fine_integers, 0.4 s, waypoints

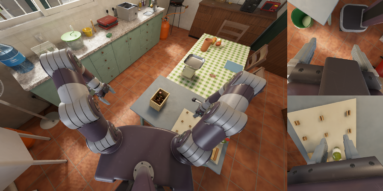R 353 -401 177, 1 1 -100, 86 -51 0, 42. L 360 300 307, -5 -40 -92, -99 14 0, 94. Base. Camera 11 7 950, 52 6 -85, 11 -99 0
35337,-40085,17692,-27269,-15502,-136,4179,36032,29997,30661,18428,-21178,3882,9400,0,0,0

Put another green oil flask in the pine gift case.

27075,-50978,16143,-27306,-15513,15,4179,36027,29961,30670,18436,-21187,3866,9400,-4,-3,1
